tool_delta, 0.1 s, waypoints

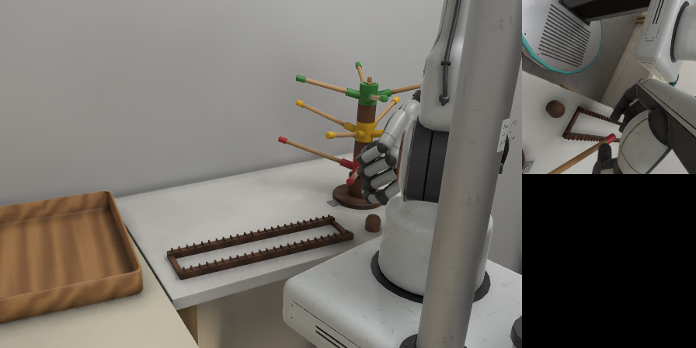R 214 486 1083, -66 65 38, -11 42 -90, 27, tips 24 33 155, 24 100 156, 9 62 105, -14 57 94, -31 56 85. Base. Camera 617, 1 40 92, 100 -2 0

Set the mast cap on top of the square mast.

R522494508508499521499t500501500i500499500m500500500r500500500l501500500 B499500500
